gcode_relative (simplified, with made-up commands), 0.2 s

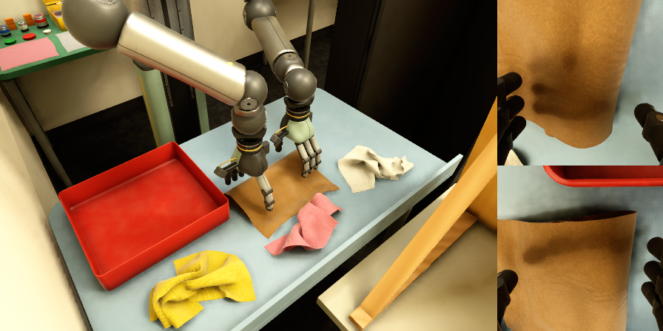R 503 -95 44, 2 0 -100, -100 -7 -2, 118, tips 0 -69 145, 23 68 146, 0 67 147, -23 67 146. L 480 74 45, 2 0 -100, -100 -8 -2, 103, tips 0 61 146, 23 -60 147, 0 -60 147, -23 -60 147. Base. Camera 974 -440 714, -58 41 -70, 60 80 -2

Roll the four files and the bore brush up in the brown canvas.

T1 G91 G1 X0.1 Y0.4 Z-10.0 A0.0 B0.0 C0.0 S117.3
T1 M100 (thumb) 0.0 -1.1 -0.4
T1 M100 (index) 0.0 -0.6 -0.6
T1 M100 (middle) 0.0 -1.1 -0.2
T1 M100 (ring) 0.0 -0.9 0.9
T2 G91 G1 X-0.2 Y0.2 Z-10.5 A0.0 B0.0 C0.0 S93.9
T2 M100 (thumb) 0.0 -6.0 1.2
T2 M100 (index) 0.0 2.8 0.8
T2 M100 (middle) 0.0 2.2 0.3
T2 M100 (ring) 0.0 2.2 0.3
